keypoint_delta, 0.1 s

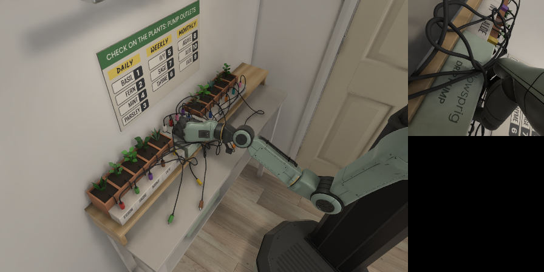R -85 714 767, -54 17 82, -84 -12 -53, 0, tips 20 42 129, 25 67 131, 8 54 75, -13 52 67. Base. Camera 884, 0 72 70, 100 0 0

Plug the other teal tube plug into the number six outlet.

R500503499504501503496500498t504519489i503482488m500499500r500499500 B500500500
